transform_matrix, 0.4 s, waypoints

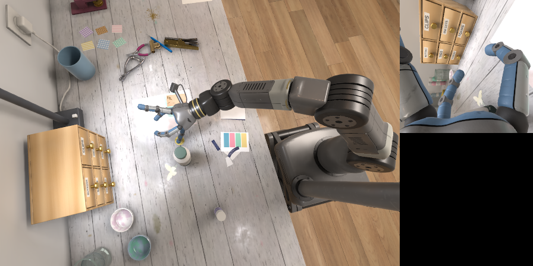R 235 587 856, -13 93 -36, -41 -38 -83, 126, tips 0 -102 102, 44 0 123, 0 98 106, -14 0 123. Camera 61 505 1447, 21 -7 -97, -23 -97 2
matrix: 0.903 -0.409 -0.128 0.235 -0.040 -0.377 0.926 0.587 -0.427 -0.831 -0.356 0.856; gripper: 0.126; thumb: 0.000 -0.102 0.102; index: 0.044 0.000 0.123; middle: 0.000 0.098 0.106; ring: -0.014 0.000 0.123

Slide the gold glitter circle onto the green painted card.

matrix: 0.899 -0.419 -0.127 0.237 -0.041 -0.370 0.928 0.590 -0.436 -0.829 -0.350 0.853; middle: 0.000 0.099 0.106; ring: -0.013 0.000 0.123
